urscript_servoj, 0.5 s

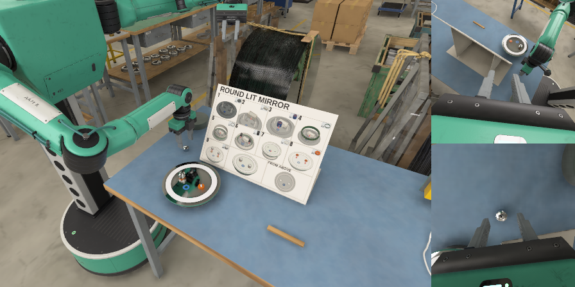R joints 64 3 -90 88 -117 88 -85, 477 123 46, 0 1 -100, 16 99 1, 52. L joints 86 75 -72 102 -55 70 -46, 571 346 397, 23 -69 -68, -95 -32 1, 33. Torso joints 694. Base. Camera 949 -536 686, -35 69 -63, 90 44 -2
servoj([1.1096, 0.0456, -1.5671, 1.5414, -2.0375, 1.5293, -1.4807]) # right
rq_move(134) # right
servoj([1.5007, 1.3156, -1.2571, 1.7828, -0.9580, 1.2250, -0.8090]) # left
rq_move(179) # left
set_torso([0.694])
set_base([0.000, 0.000, 0.0000])

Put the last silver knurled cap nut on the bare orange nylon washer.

servoj([1.1082, 0.0461, -1.5667, 1.5405, -2.0386, 1.5263, -1.4791]) # right
servoj([1.4991, 1.3767, -1.2336, 1.7825, -0.9438, 1.1704, -0.7589]) # left
set_base([0.000, 0.000, 0.0002])
